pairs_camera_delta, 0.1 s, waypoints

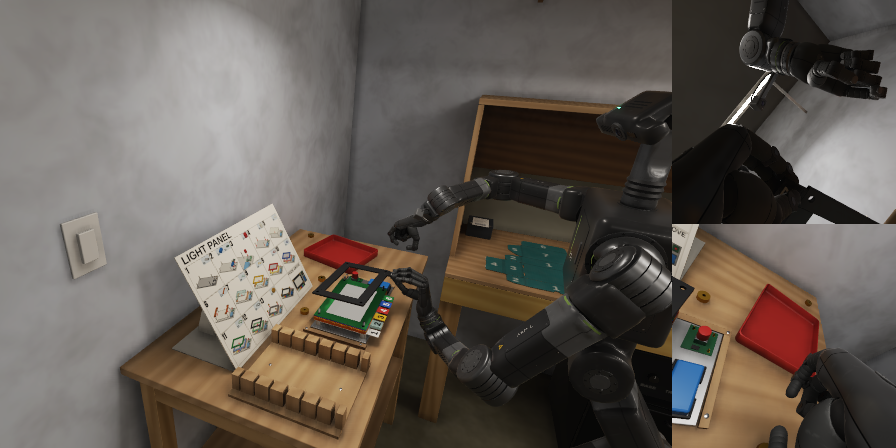R 222 81 1264, -6 92 38, -74 -30 61, 18, tips 17 24 107, 17 70 107, 6 43 74, -10 41 66, -22 39 59. L 179 154 1131, -88 -45 16, -42 89 17, 0, tips 17 -39 124, 22 -55 126, 4 -52 125, -12 -48 122, -27 -49 109. Base. Camera 656, 6 -93 -37

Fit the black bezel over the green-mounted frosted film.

R: position x=+0 y=+0 z=+0 rotation rx=+0.1 ry=+0.0 rz=+0.1 grip=+1 thumb thumb_x=+0 thumb_y=+0 thumb_z=+0 index index_x=+0 index_y=+0 index_z=+0 middle middle_x=+0 middle_y=+0 middle_z=+0 ring ring_x=+0 ring_y=+0 ring_z=-1 little little_x=+0 little_y=+0 little_z=+0 | L: position x=-1 y=+9 z=+4 rotation rx=+0.0 ry=+0.1 rz=-0.2 thumb thumb_x=-2 thumb_y=-16 thumb_z=-6 index index_x=-2 index_y=+15 index_z=-6 middle middle_x=+1 middle_y=+5 middle_z=-2 ring ring_x=+0 ring_y=+0 ring_z=+0 little little_x=+0 little_y=+0 little_z=+0 | base forward=+0 left=+0 turn_left=+0.1
